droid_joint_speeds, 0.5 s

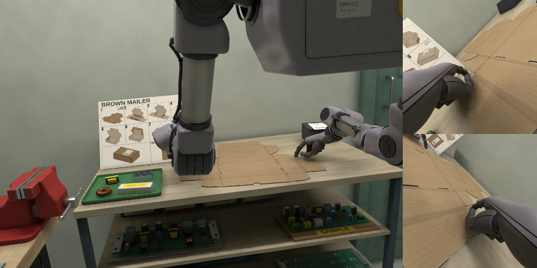R joints 6 1 91 24 -54 -31, 537 -219 848, 16 7 -98, 89 42 17, 0, tips 33 78 95, 26 110 121, 5 40 64, -11 37 59, -27 36 54. L joints 14 6 80 29 -52 -34, 584 252 847, 16 -7 -98, -89 42 -18, 0, tips 33 -78 95, 26 -110 121, 5 -40 64, -11 -37 59, -27 -36 54. Torso joints 556. Base. Camera -490 296 1268, 96 -9 -25, -12 -99 -8

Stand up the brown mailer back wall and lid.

[-0.17, -0.02, 0.18, -0.02, -0.01, 0.01, 1.00, 0.000, 0.000, 0.000, 0.000, 0.000, 0.000, 0.000, 0.000, 0.000, 0.000, 0.000, 0.000, 0.000, 0.000, 0.000, -0.27, 0.04, 0.32, 0.01, -0.03, 0.06, 1.00, 0.000, 0.000, 0.000, 0.000, 0.000, 0.000, 0.000, 0.000, 0.000, 0.000, 0.000, 0.000, 0.000, 0.000, 0.000, 0.000, 0.000, 0.000, 0.000]
